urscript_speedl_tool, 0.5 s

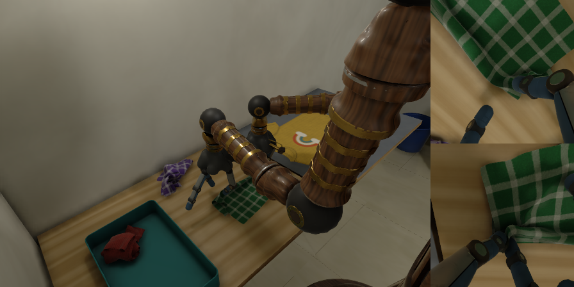R 122 752 897, 0 100 0, -100 0 7, 0, tips 0 -5 181, 115 0 177, 2 11 184, -115 0 177. L -42 718 761, 0 100 1, 73 1 -69, 45, tips 0 32 179, 146 0 158, 0 -33 179, -146 0 157. Base. Camera 778, -4 57 82, 100 8 0

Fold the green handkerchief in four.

speedl(in_tool([0.000, 0.000, 0.000, 0.00, 0.00, 0.00]), a=5) # right
rq_move(254) # right
set_thumb([0.000, 0.000, 0.000]) # right
set_index([0.000, 0.000, 0.000]) # right
set_middle([0.000, 0.000, 0.000]) # right
set_ring([0.000, 0.000, 0.000]) # right
speedl(in_tool([-0.004, 0.003, -0.016, 0.00, 0.00, 0.00]), a=5) # left
rq_move(196) # left
set_thumb([0.000, 0.000, 0.000]) # left
set_index([0.000, 0.000, 0.000]) # left
set_middle([0.000, 0.000, 0.000]) # left
set_ring([0.000, 0.000, 0.000]) # left
set_base([0.000, 0.000, 0.000])
